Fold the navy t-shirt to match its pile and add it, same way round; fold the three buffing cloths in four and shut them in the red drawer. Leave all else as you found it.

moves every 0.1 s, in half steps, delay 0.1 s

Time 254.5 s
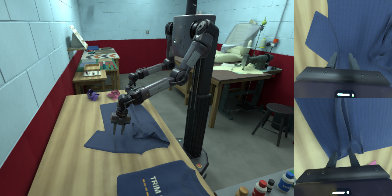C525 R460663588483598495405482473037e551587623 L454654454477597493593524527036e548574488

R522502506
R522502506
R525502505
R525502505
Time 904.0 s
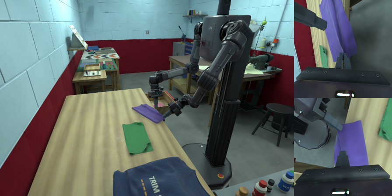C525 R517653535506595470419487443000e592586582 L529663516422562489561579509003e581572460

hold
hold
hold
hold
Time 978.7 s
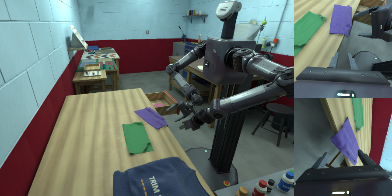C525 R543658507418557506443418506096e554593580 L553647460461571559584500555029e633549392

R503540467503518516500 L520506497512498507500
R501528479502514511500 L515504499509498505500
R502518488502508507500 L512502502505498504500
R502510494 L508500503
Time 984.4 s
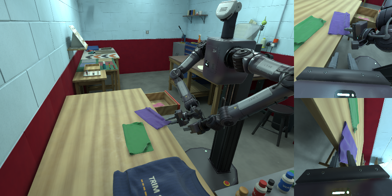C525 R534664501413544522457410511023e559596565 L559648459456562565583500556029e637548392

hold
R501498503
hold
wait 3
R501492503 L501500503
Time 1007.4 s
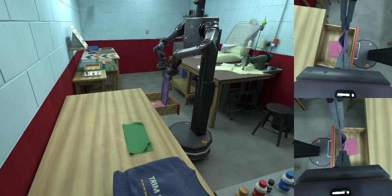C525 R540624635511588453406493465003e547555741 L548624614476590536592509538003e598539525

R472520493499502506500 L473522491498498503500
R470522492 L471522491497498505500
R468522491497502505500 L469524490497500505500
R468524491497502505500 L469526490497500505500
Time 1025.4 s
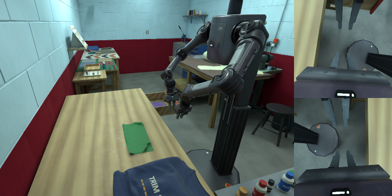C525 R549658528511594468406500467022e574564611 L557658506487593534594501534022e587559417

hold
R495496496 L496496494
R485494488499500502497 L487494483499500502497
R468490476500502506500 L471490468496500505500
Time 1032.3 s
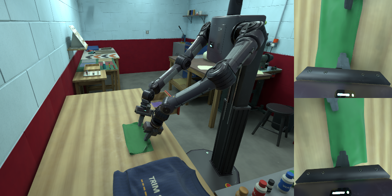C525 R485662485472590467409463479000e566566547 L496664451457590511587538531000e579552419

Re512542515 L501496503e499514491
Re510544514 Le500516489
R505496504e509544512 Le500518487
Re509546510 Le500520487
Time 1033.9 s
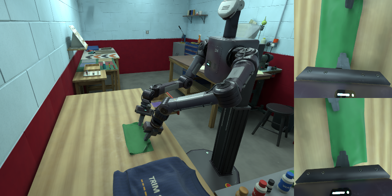C525 R486662486472590466409463478000e575606555 L495663451457590511587538531000e582567406

hold
hold
R501496503 L501500503
hold
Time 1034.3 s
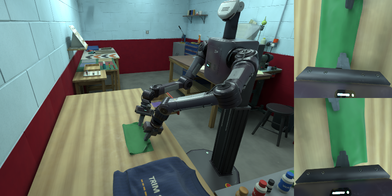C525 R486662486472590466409464478000e575608554 L495663451457590511587538531000e582568405

hold
hold
R501502503
R501506503
R502508501
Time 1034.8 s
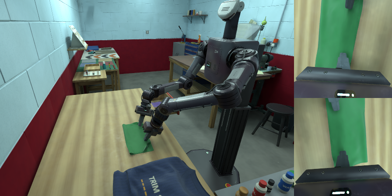C525 R486662486472590466409464478000e575607555 L495664451457590511587538531000e582568405

R504506501
R503502503
hold
hold
hold
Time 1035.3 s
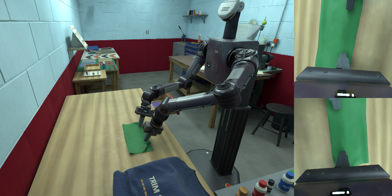C525 R486663486472590466409464478000e575607555 L495664451457590511587538531000e582568405

hold
R502500501
R500502500 L501502503
R500502500
R502502501 L501502503
R502502501
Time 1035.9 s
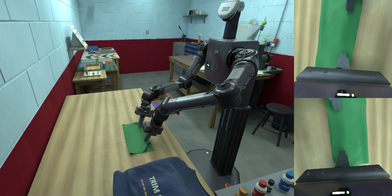C525 R486664485472590466409463478000e575607555 L495664451457590511587538531000e582568406

hold
hold
L501504503
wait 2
R501504503
R502504505 L502504505
R505504510 L505502510
R506504519 L508504520
R509506529 L511504527
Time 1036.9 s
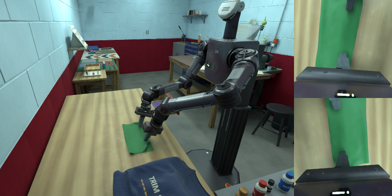C525 R486664486472590466410463478000e575607555 L495664452457590511587538531000e582569406

R510510538 L516504538
R512512543501498498500 L518504545500498500500
R515516546 L517504547
R515518548501498498500 L517504548501498498500
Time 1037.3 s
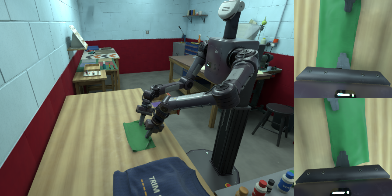C525 R487664492471589466410463478000e578610558 L498664458457590510587538531000e581570407

R517522548 L517504548
R516524550501498496500 L517506548
R517526553 L518506549500498500500
R519528554503498497500 L518506549
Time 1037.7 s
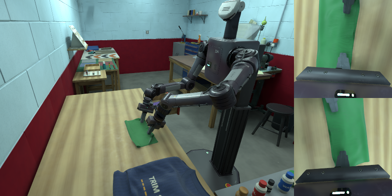C525 R489664500471589464411462477000e582613562 L501664468457590510587538532000e579572410

R519530554 L517506548
R518530555504498495500 L517506548501498498500
R521532554 L518506549
R521534554 L517506548
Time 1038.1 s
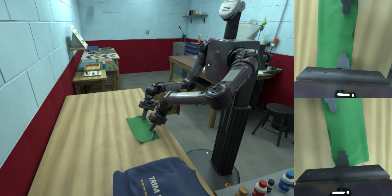C525 R491664509471588463411461475000e586615566 L504664478456589510586538534000e577575414

R522534557505500493500 L517508548
R523534559505498493500 L518506551501498498500
R522536557 L518506549
R522536557 L517508548
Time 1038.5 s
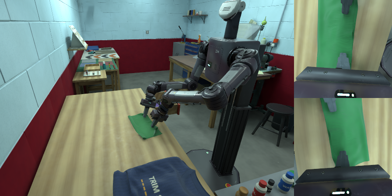C525 R494664519471588463412461474000e589617569 L508664488456590509586538535000e574577419

R524536557505498493500 L517506548500498500500
R524536557 L517506548
R524536557 L516508550
R523536555505500493500 L515508546499498497500
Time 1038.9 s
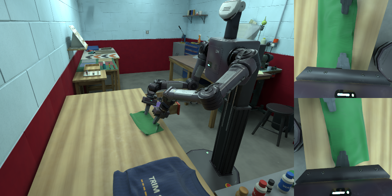C525 R496664528472588462412460473000e592618571 L511664497456589509585538536000e572580424

R523536549 L516506540
R521534542505498493500 L511508534
R518532534 L508508524
R517530525 L505506515
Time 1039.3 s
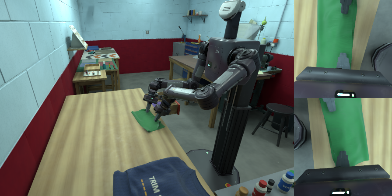C525 R499664536472588462413460472000e594618573 L514664506456590508585538537000e570583430

R515530518 L506506508
hold
R511530510
hold
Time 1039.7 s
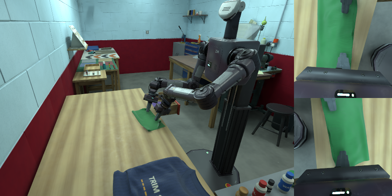C525 R499664538472588463413460471000e595618573 L514664507456590508585538537000e570584431

hold
R511524510
R511514510
R510502508
R506490506
R503482510 L502506501
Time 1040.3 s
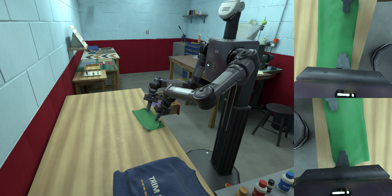C525 R500664539474589463412462471000e594618572 L514664507457590508585538537000e570584431

R499480515
R494484521
R493488531
R493492531e479492499
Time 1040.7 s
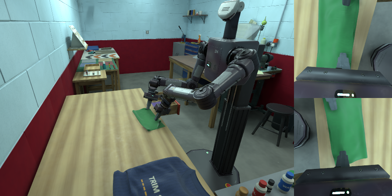C525 R500660543474590464412463471000e592618571 L514664508457590508585538537000e570584431

R494496521
R499498510
hold
R502500501
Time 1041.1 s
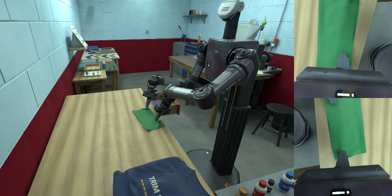C525 R498659548475590464412463471000e589617571 L514664508457590508585538537000e570583431

hold
hold
R500498500e491496531
Re488494562
Re488490574
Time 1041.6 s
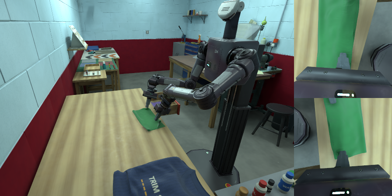C525 R498659547475590464412463471000e589617573 L514664507457590508585538537000e570583431

Re486486574
Re485480571
Re482474568
Re481470565
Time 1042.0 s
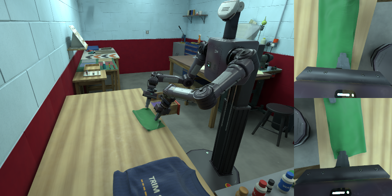C525 R498659548474590464412463471000e587614589 L514664508457590508585538537000e570584431

Re478466562
R503498499e477462560
Re474460554
Re472458547
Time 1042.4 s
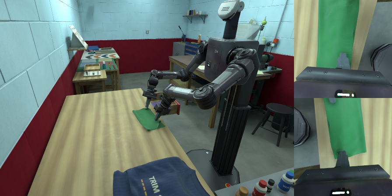C525 R498659548475590464412463471000e583607604 L514664508457590508585538537000e570583431

Re472454543
Re471452539
Re471452534
Re471452528
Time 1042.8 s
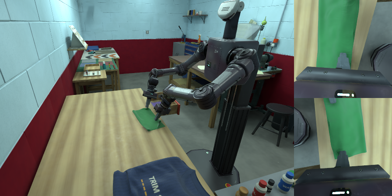C525 R498659548475590464412463471000e578597614 L514664508457590508585538537000e570583431

Re471452521
Re472454518
Re471452515
Re471454511
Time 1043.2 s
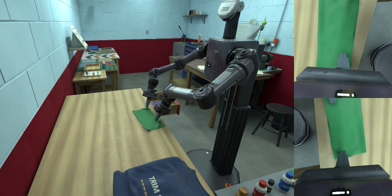C525 R498659548475590464412463471000e573586620 L514664508457590508585538537000e570583431

Re472454507
Re473456503
Re481470500
hold
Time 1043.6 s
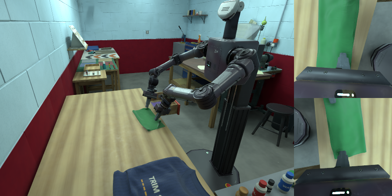C525 R498659548474590464412463471000e567576623 L514664508457590508585538537000e570583431

R503500499
hold
hold
R506494494496500499500 L503494499500500500510
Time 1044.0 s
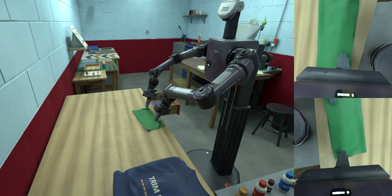C525 R498660548474590464412463471000e567574623 L514664508457590508585538537000e570583431

R515486488492502497500 L503480499500500500513
R525474479489502496500 L501466498501504498500
R536468470483502494500 L503462499499510497521
R545474463477506492500 L506470496496520494500
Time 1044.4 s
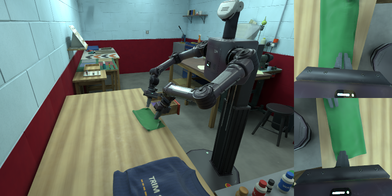C525 R501657545476588459411464474000e568574625 L514660508458590508586537536013e570582430

R553486459476508489500 L507480492495530490507
R551492459477510487500 L507488486494532487500
R551496459479512486500 L506492479494532487507
R552498461480512484500 L508494473493534489500
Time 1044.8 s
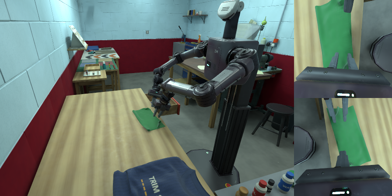C525 R511653537480582446407467485000e573575628 L515655506466593512593532517028e568578429

R554498462480512484500 L509494469493534489508
R556498463478512486500 L512494466494534487500
R555498465478512486500 L512496462494532487505
R548500468481510487500 L510498461495530490500e498480487
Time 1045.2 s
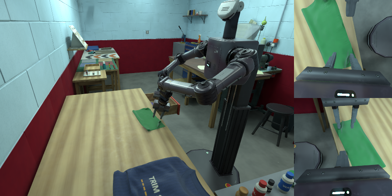C525 R523653529483574435403477499000e578577630 L517654500478596515597523490043e568574425

R540500472485508488500e508506501 L509498463496526492500e498480487
R531500479490506492500 L506498470496518494500
R519500488493504495500 L505500480497510497500
R510502495
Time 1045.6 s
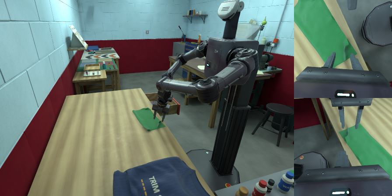C525 R531653523485568428401486508000e581578631 L518654492487598515594517471048e568570422

L503500497500502500503
R502498501500500500500
hold
hold
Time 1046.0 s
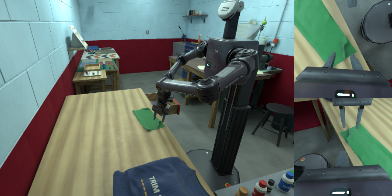C525 R532653522485567427401488509000e582579632 L519654491488598515594516469048e568570422

hold
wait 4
R501500496
hold
hold
